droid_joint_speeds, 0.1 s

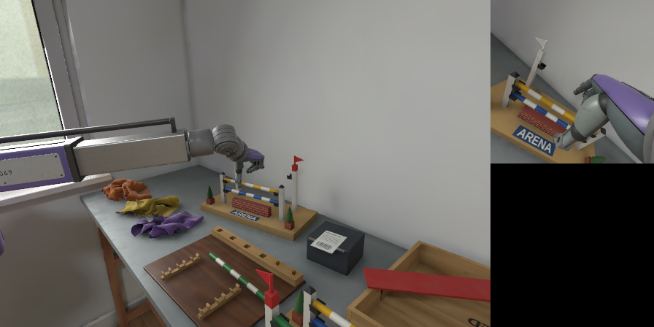R joints 43 92 245 44 -61 -52, 741 -451 177, 25 13 -96, 97 -1 25, 57, tips 15 -4 122, 16 98 120, 6 37 87, -8 31 78, -18 32 70. Torso joints 609. Base. Camera -5 -992 512, 77 57 -30, 58 -81 -4

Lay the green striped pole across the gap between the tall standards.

[0.21, 0.01, -0.059, -0.18, -0.13, 0.02, 0.53, 0.001, 0.035, -0.024, -0.005, -0.024, -0.007, 0.000, 0.000, 0.000, 0.000, 0.000, 0.000, 0.000, 0.000, 0.000, 0.000, 0.000, 0.000, 0.00]
